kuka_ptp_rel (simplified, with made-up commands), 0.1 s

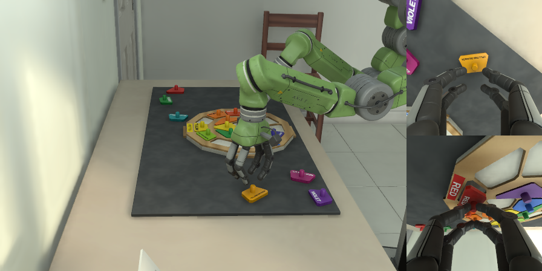R joints -19 -18 32 111 140 109 62, 507 -72 68, 58 11 -81, -18 98 0, 6, tips 18 -12 145, 18 10 145, -18 4 144, -18 -6 144. L joints 25 -10 74 47 123 144 -38, 476 385 58, 1 0 -100, 72 69 0, 27, tips 18 22 146, 18 -21 146, -18 -22 146, -18 21 146. Torso joints 650. Base. Camera 430 1423 632, 14 -90 -42, -99 -16 2

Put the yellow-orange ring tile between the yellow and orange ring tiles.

R: PTP_REL {A1 -0.43, A2 -0.12, A3 -0.12, A4 0.10, A5 -0.81, A6 -0.04, A7 1.20}
R: GRIP(0.0)
L: PTP_REL {A1 0.02, A2 0.03, A3 -0.42, A4 0.23, A5 0.26, A6 -0.34, A7 0.25}
L: GRIP(26.9)
